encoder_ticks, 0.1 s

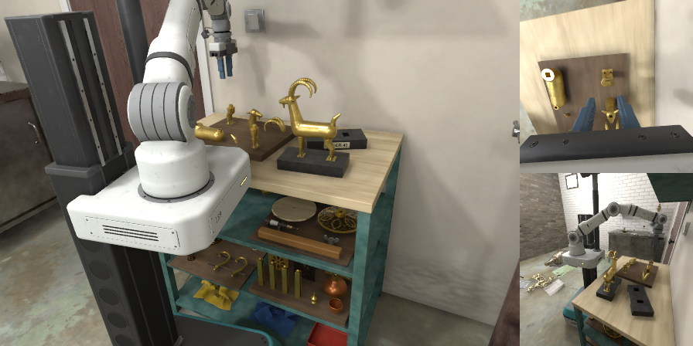R joints -102 52 54 0 74 118, -90 687 221, 0 0 -100, 27 96 0, 35. Torso joints 525. Base. Camera 451 -588 497, -28 84 -46, 96 29 -6
884,2638,2668,2048,2887,3387,35,525,0,0,2048

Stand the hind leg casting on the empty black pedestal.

884,2640,2671,2048,2882,3387,35,525,0,0,2048
